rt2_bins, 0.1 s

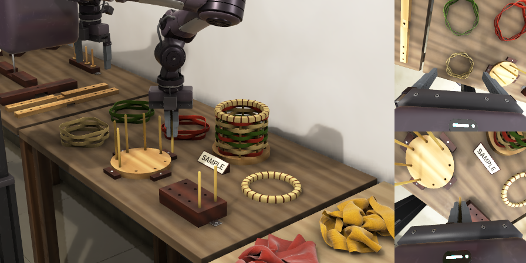R 354 -149 151, 0 -1 -100, 77 -64 0, 6. L 372 284 237, 0 0 -100, 26 -97 0, 110. Base. Camera -565 -1444 821, 56 73 -39, 79 -61 -1

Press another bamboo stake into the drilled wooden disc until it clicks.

0 136 145 128 128 128 128 255 128 128 128 128 128 128 0 128 128 128
